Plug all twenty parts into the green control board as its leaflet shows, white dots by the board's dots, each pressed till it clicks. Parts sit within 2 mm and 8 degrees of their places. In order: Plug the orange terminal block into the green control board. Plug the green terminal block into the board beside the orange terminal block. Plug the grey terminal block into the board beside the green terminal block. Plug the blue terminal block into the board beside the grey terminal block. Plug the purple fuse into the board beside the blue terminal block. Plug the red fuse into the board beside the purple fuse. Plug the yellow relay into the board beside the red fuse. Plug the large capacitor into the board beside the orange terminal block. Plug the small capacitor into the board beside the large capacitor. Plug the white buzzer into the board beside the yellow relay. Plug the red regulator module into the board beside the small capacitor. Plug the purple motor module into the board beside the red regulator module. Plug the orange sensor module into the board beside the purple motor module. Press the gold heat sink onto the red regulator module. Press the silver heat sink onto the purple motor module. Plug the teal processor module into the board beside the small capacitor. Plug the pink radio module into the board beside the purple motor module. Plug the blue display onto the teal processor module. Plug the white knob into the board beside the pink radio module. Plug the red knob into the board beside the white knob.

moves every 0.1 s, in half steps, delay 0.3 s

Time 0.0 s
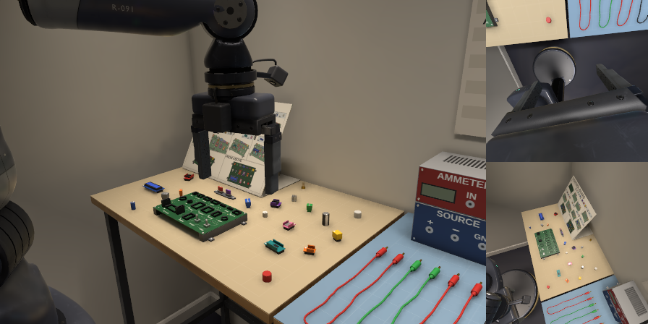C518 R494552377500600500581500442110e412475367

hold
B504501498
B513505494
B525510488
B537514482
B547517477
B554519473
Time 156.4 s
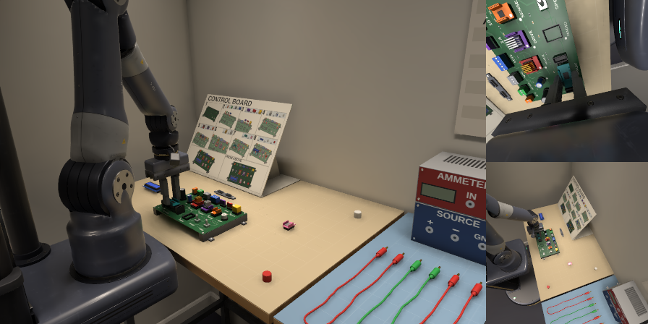C518 R446607485500600500427500432021e432477441

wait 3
R501502498
R501506498500498500500
R500508500
R500508500
R501506498
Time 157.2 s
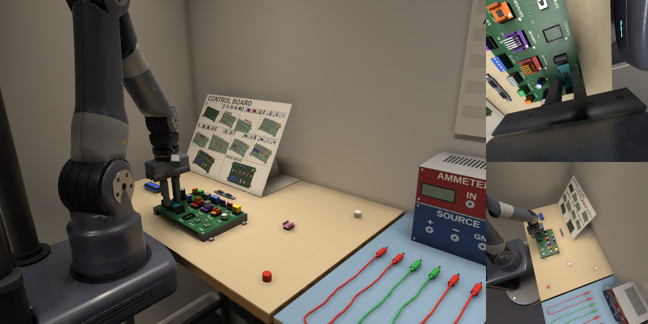C518 R446608485500600500427500431021e432477442

R501508498
hold
hold
hold
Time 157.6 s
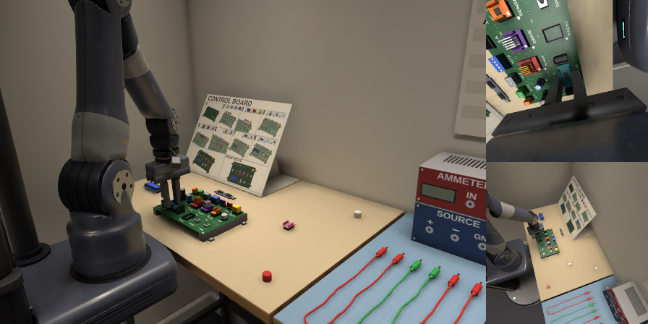C518 R446609485500600500427500431021e433477444

R498510499
R498516499
R500522497
R500528497
R500528497
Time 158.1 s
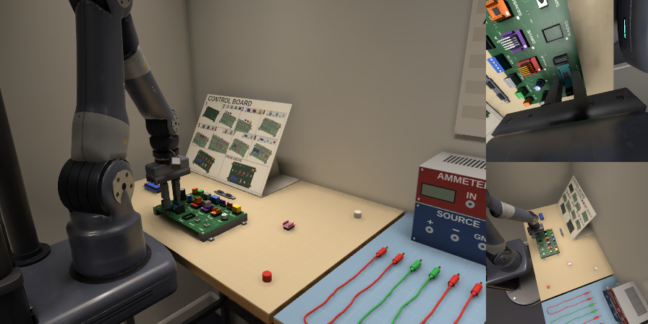C518 R446609485501600500427501431021e433477444

R500526497
R500516497
R500504497
R500502497
hold
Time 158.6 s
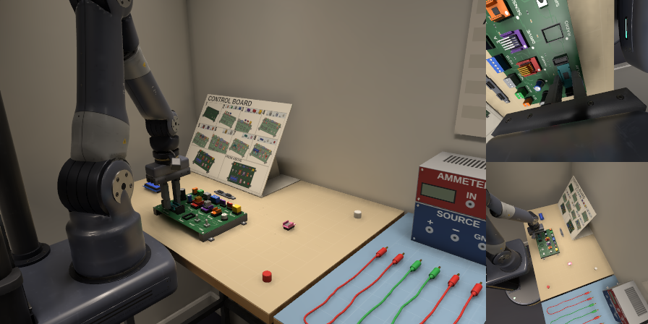C518 R446609485500600501427501431021e433478444

hold
hold
hold
R501500498500500500500
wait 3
R501500498500500500511
hold
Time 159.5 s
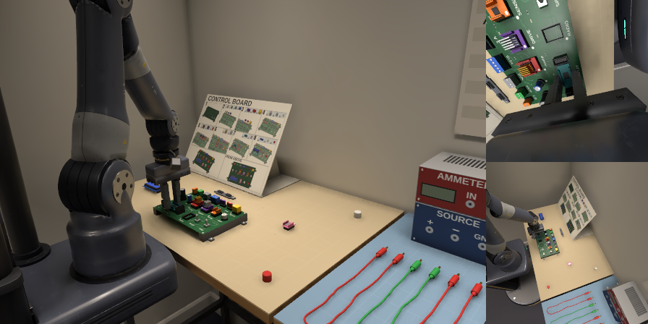C518 R446609485500600500427501431021e433478444

hold
hold
R500494500
R498478499
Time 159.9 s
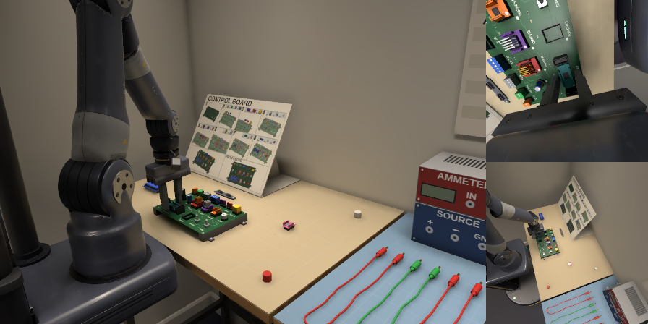C518 R446609485500600500427501431032e433478444

R512464495499506502500
R547456484500518500500
R580460472502534501500
R604476464502556501500
R619492463502572501500
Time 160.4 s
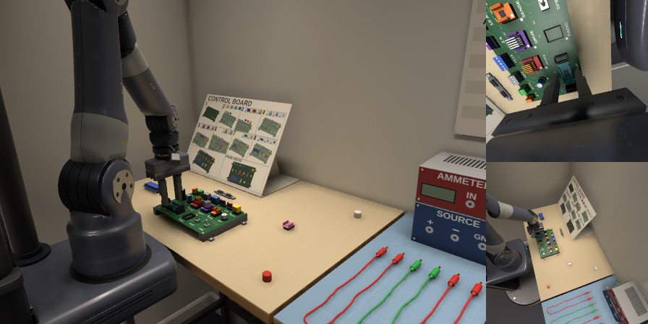C518 R448604484500600500425500434032e432476437

R625500461503580500500
R625500458503582500500
R625500458504582498500
R627502459504582498500
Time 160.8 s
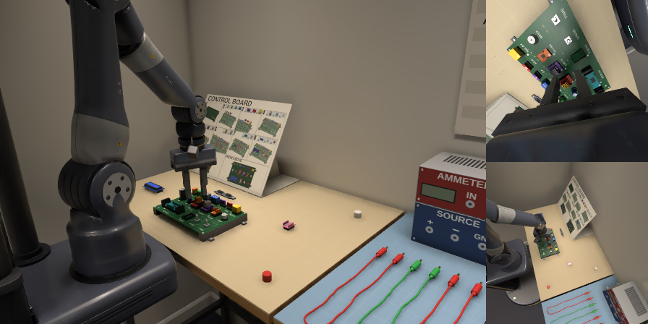C518 R471600477499600502404500472032e438476434

R625502461503580497500
R623504461503578497500
R614510462503570497500
R595522469503556497500
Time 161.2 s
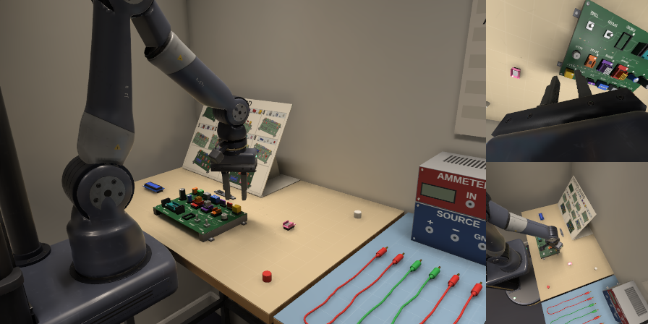C518 R498600469501600505405499531032e450479435

R567538478500538497500
R540544486500520497500
R518538494
R504524498500502500500
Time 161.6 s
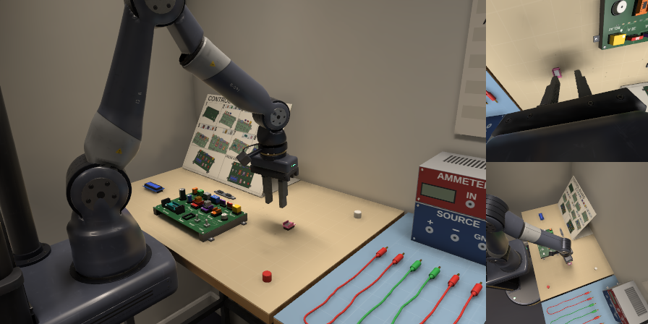C518 R520603462505600506429499571032e464484436

hold
R500502500
hold
hold
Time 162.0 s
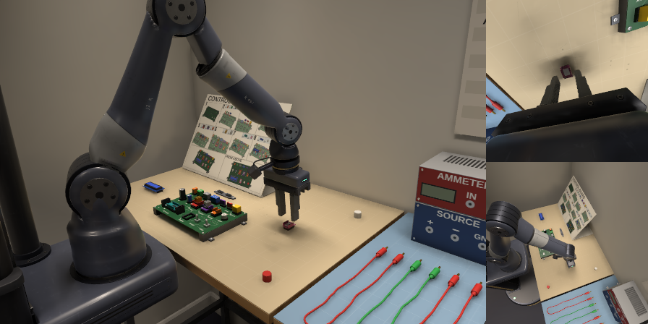C518 R523610460505600505434499575032e469487437

hold
R501510498
R501520498500498497500
R500522500
R498518499500500500500
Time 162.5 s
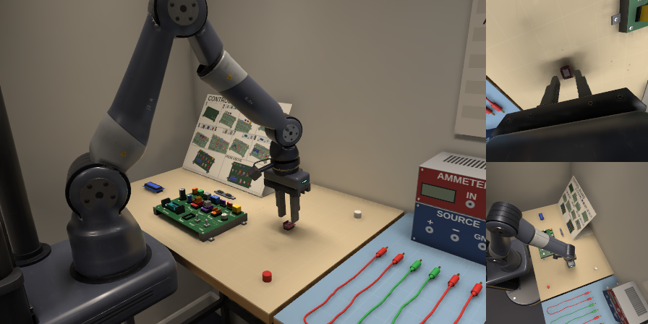C518 R524611461505600505434500575032e470487437

R498510499
hold
hold
hold
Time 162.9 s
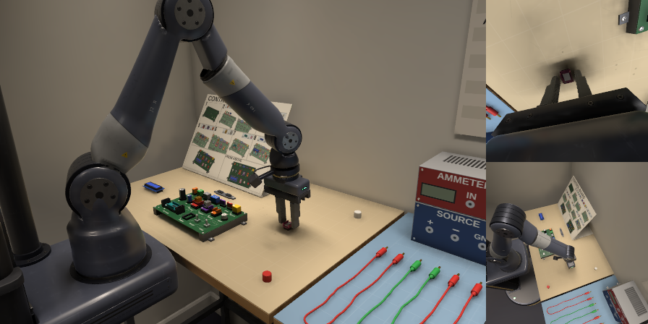C518 R524615460506600505433500574032e472489438

hold
R498498499500500500468
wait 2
R500500500
R500490500500498500500
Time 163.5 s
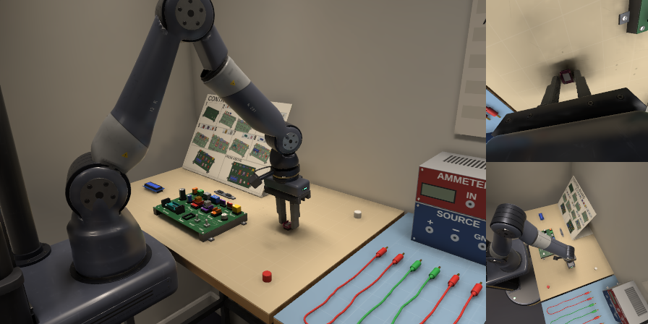C518 R524615461506600505433500574021e472489438

R498474499500496500500
R489456501500478500500
R476442504500450500500
R461442507500428500500
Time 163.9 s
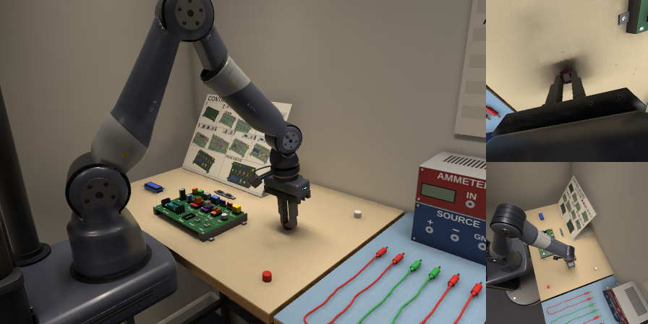C518 R524613461506600505432500574019e470488437

R447458508500416500500
R440476510502412501500
R437490510502410501500
R434496511500408500500
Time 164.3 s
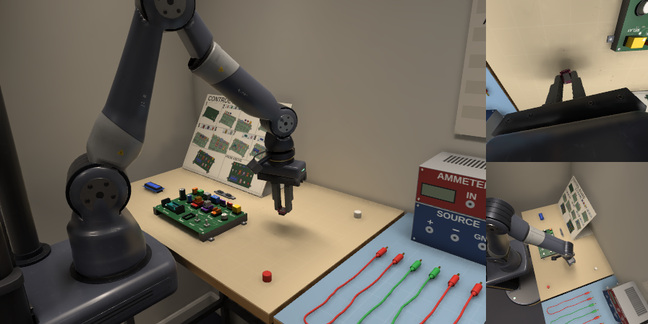C518 R518602462504600507409501541019e459482434

R436498509500410500500
R437498510500410500500
R437500510500410500500
R436500509499410502500
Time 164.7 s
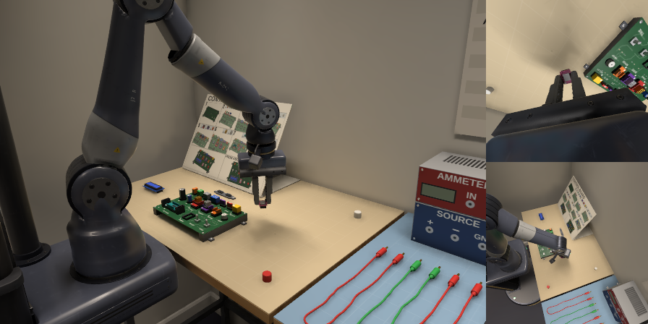C518 R504600464499600508403501475019e452479433

R436500509499410502500
R437500508502410501500
R437500508502410501500
R437500508500410500500
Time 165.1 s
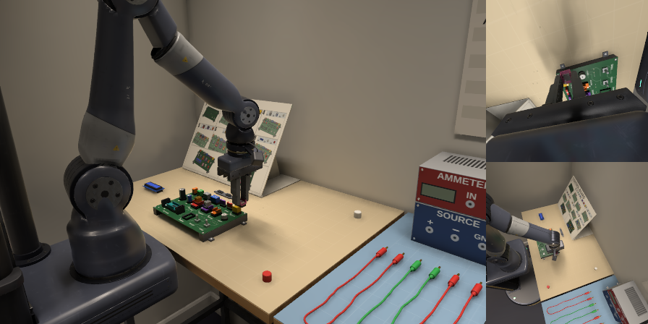C518 R490600466494600504440500420019e446477433

R438500509500410500500
R438500509500410500500
R436504509499412502500
R438512509499422502500
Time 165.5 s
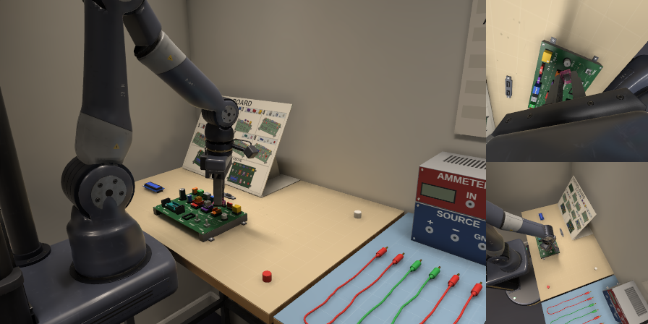C518 R476600468493600500503500400019e439476433

R444522508502440501500
R459528505502464501500
R479528501
R494520501
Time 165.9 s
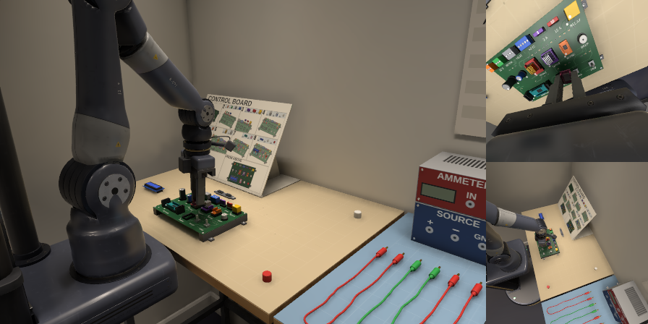C518 R463602471494600495560499420019e435476433

hold
R501500498500500500500
R501498498
hold
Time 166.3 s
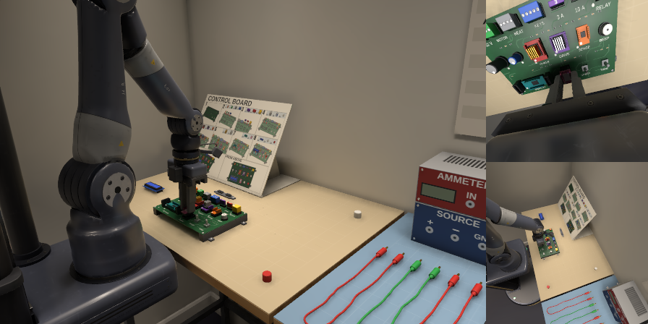C518 R459607471494600494568500427019e437476437

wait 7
R502502501
R502504501
R502506501
R501508498
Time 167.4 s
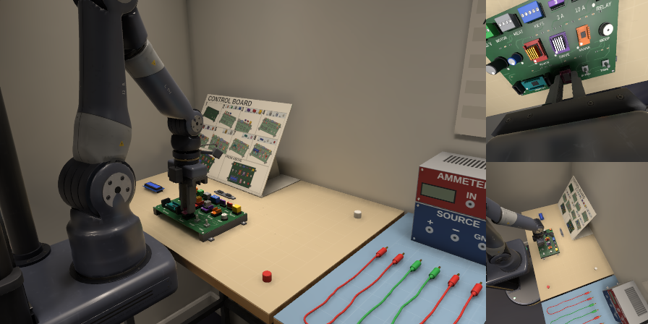C518 R459607471494600494568500427019e437476437

R500508497
R500510497
hold
hold
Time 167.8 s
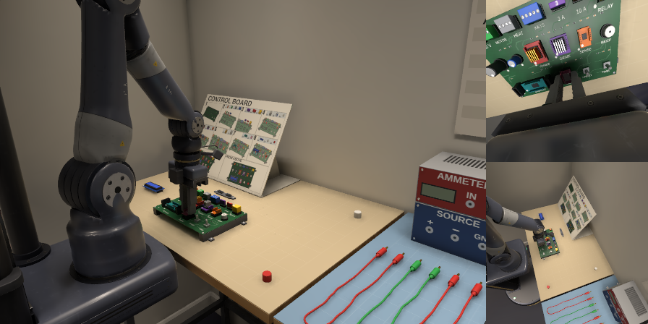C518 R459608471494600494568500427019e438477438

hold
hold
R500500500500500500516
hold
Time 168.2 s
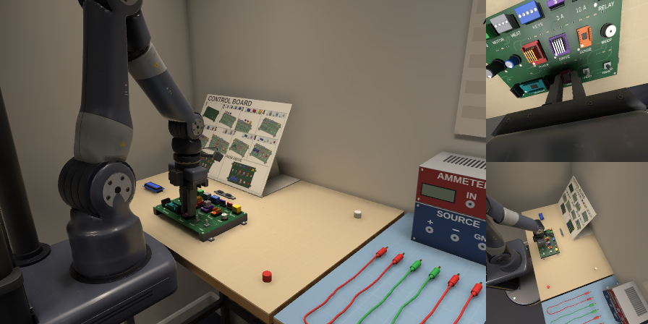C518 R459609471494600494568500427019e439477439

hold
hold
R501496498
R501484498
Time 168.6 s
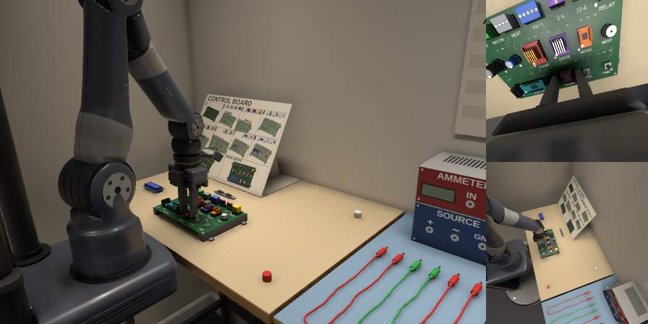C518 R459609471494600494568500427035e439477439

R497470503500498500500
R483458527500488500500
R466456557503472500500
R453472583503448500500
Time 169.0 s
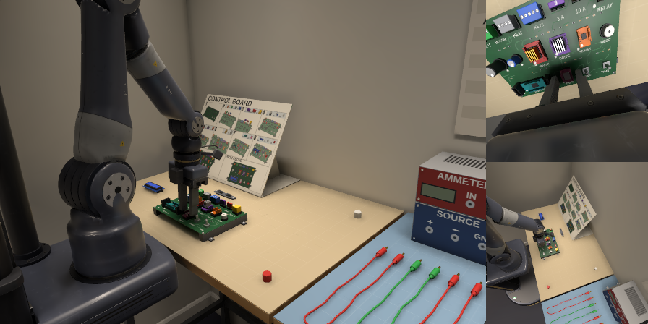C518 R459606472494600494569500427035e436476437

R444488596503430500500
R439498605504420498500
R439500605506418499500
R436500606504418501500
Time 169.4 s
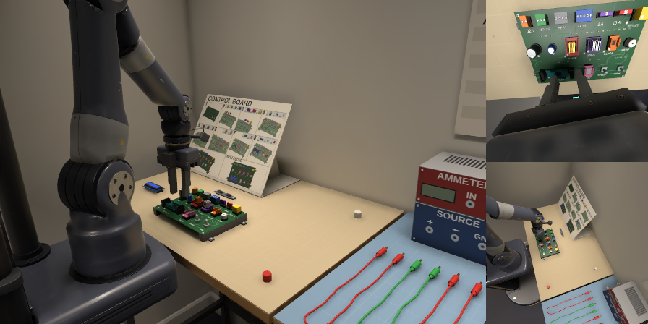C518 R449599488497600494590500456035e432476439

R438500604504418501500
R439500605506418502500
R439502605506420502500
R444512594503428503500
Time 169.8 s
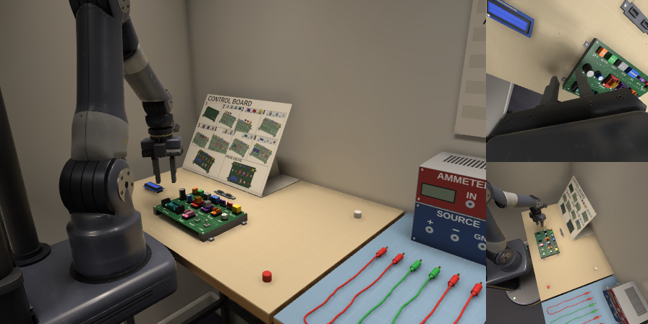C518 R436599511501600496599500515035e429480453

R452522577503440503500
R467536556503458503500
R481544533503478503500
R493538515502492501500
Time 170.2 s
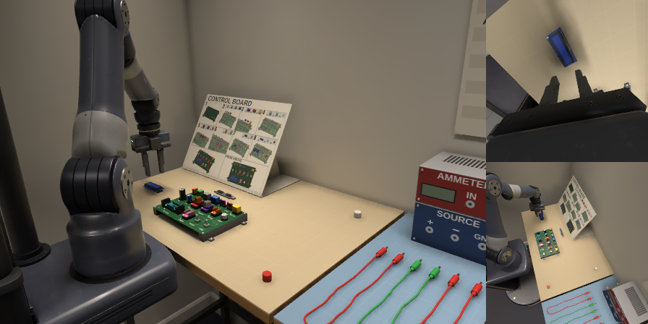C518 R423602531501600499577500563035e424488468

R500526503
R501512498
hold
hold
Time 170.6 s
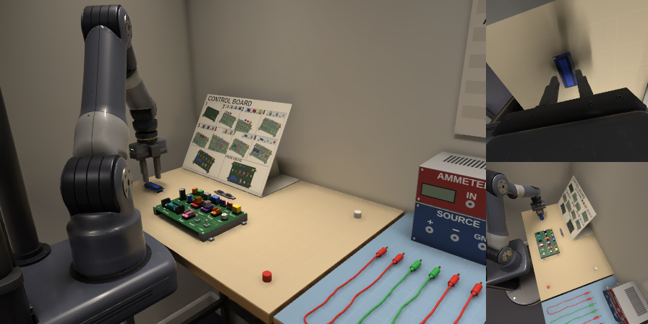C518 R421610536500600499570500571035e423492475

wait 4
R501498496
hold
hold
R501500498
hold
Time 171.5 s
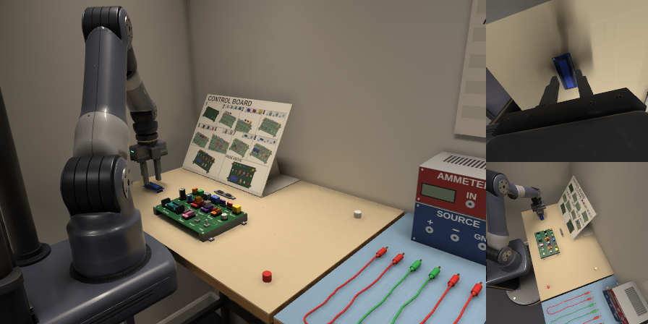C518 R421610536500600499571500571035e423492475

hold
R501508498500498500500
R501516498
R501518498
R500514497
R500508497
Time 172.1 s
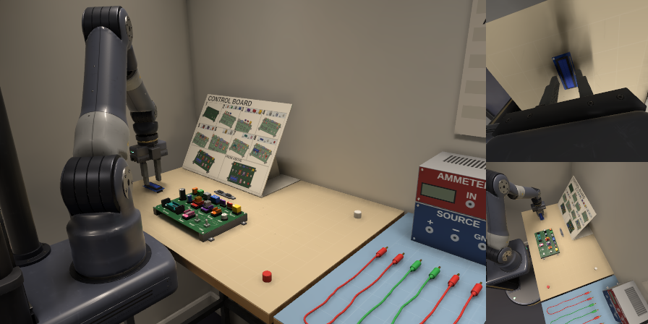C518 R421612536500600499570500572035e423493476

hold
hold
hold
hold
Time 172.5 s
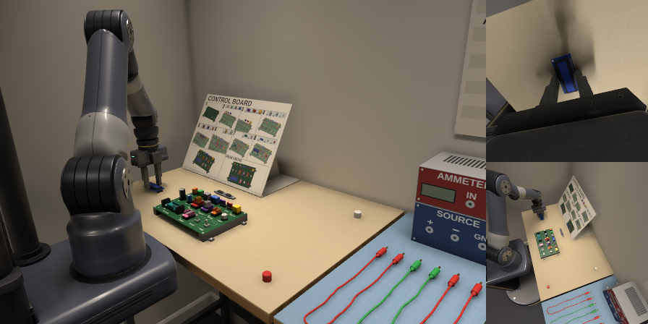C518 R421615536500600499570501572035e423494477

R501498498502500501465
hold
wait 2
R501492498
R500478497
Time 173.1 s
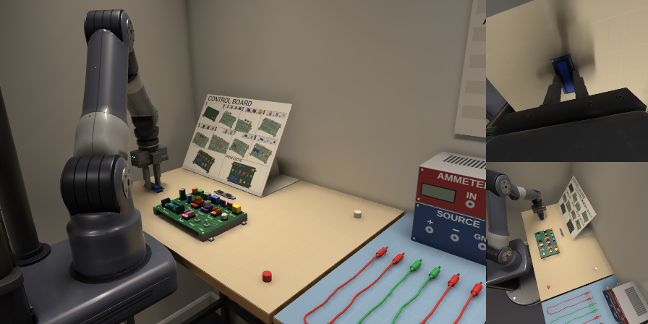C518 R421615536499600500570500571023e423494477

R504454493
R508428481
R520420457500502500500
R535436426
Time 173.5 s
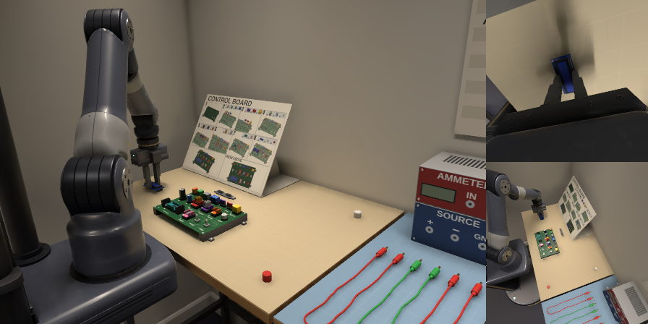C518 R421611535499600500570500572023e424492474

R548462404498502499500
R554484394
R553496391500504500500
R553500391
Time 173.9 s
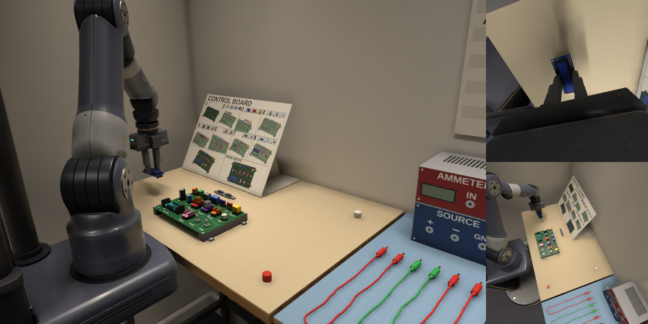C518 R427597524499600500571500571023e426482457

R552502393498502499500
R549506403498502499500
R542514418
R531524437
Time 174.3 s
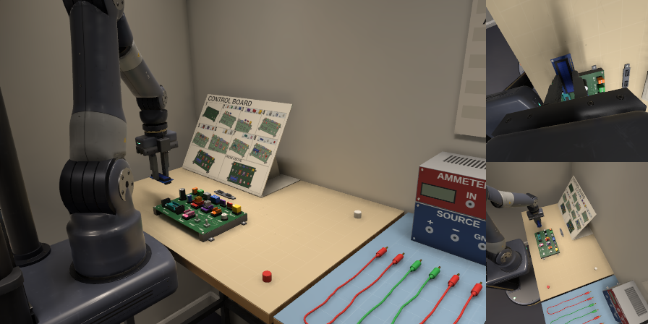C518 R438596501499600501572500569023e429476440

R519530461
R508526484
R503516497
hold
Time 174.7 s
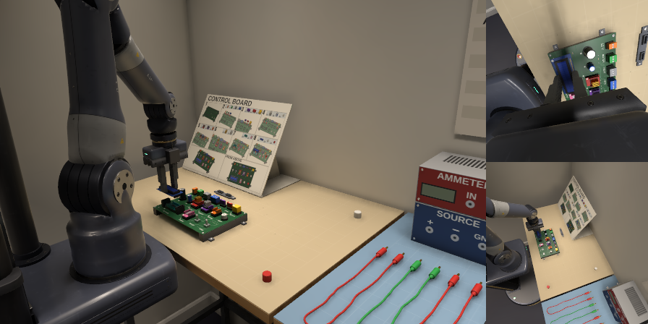C518 R446600485499600500573500569023e430475435

hold
hold
R501500498
hold
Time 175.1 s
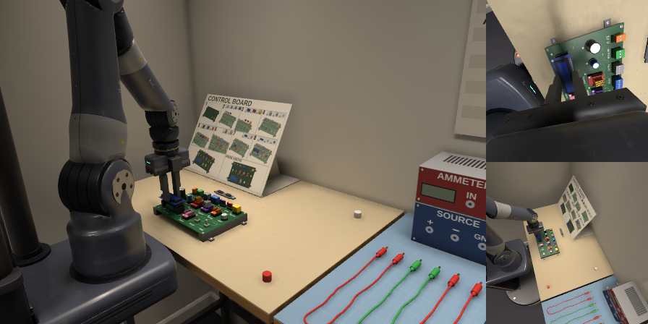C518 R446603484500600500573500569023e431476437

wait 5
R500502500500502500500
R500504500
R500506500
R500506500
R501508498
